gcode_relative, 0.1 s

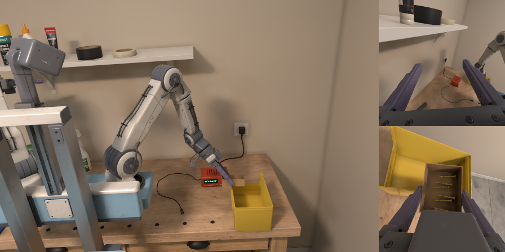R 436 -575 175, -30 -60 -74, -94 4 35, 70. L 622 214 604, 43 -90 -7, -87 -43 25, 80. Camera -597 -457 894, 91 3 -41, 1 -100 -7

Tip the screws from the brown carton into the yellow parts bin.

T1 G91 G1 X-8.8 Y-12.2 Z2.3 A0.9 B4.9 C2.3 S68.4
